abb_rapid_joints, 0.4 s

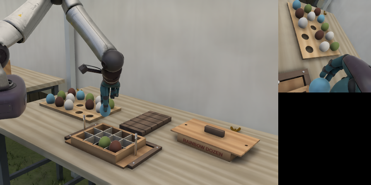R joints -35 55 -56 113 88 79 -144, 449 60 118, -4 1 -100, 24 97 0, 37, tips 15 20 124, 24 72 125, 6 72 125, -10 42 56, -22 41 51. Torso joints 735. Base. Camera 153 -1003 515, 37 88 -29, 93 -37 3
MoveAbsJ [-35.0,55.1,-55.7,112.8,88.4,79.3,-143.5], vmax, fine, tool0;
g_MoveTo 37.4;
Set_thumb [15.1,19.9,124.3];
Set_index [23.6,72.3,125.4];
Set_middle [6.1,72.4,125.3];
Set_ring [-10.4,42.1,56.0];
Set_little [-21.8,41.3,50.8];
Set_torso [735.3];
Set_base [0.0,0.0,0.0];

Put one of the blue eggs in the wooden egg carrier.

MoveAbsJ [-15.5,62.1,-57.1,101.3,81.7,88.8,-150.0], vmax, fine, tool0;
g_MoveTo 22.5;
Set_thumb [16.1,31.2,121.7];
Set_index [23.0,67.6,125.1];
Set_middle [6.0,67.5,124.2];
Set_ring [-10.6,42.3,55.9];
Set_little [-21.4,41.3,50.7];
